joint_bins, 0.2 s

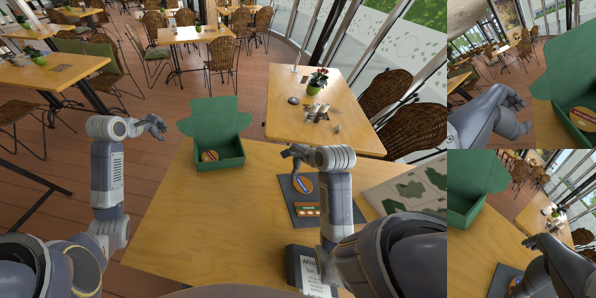R joints 73 21 -61 123 16 -94 11, 424 -296 142, 0 0 -100, 98 -19 0, 96, tips 15 -12 123, 21 105 125, 3 106 126, -12 107 122, -28 104 102. L joints 39 36 -33 104 30 -85 17, 553 221 209, 16 -27 -95, -99 -7 -15, 28, tips 15 -25 124, 21 -68 125, 4 -69 125, -13 -69 121, -28 -71 109. Torso joints 582. Base. Head -3 52. Camera 108 -4 657, 62 -3 -78, -5 -100 0

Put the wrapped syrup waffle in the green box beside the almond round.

162 116 131 124 138 136 96 255 128 128 128 128 128 128 128 128 128 128 128 128 128 128 128 128 128 128 128 128 128 128 76 128 128 128 128 128 128 128 128 128 128 128 128 128 128 128 128 128 128 128 128 128
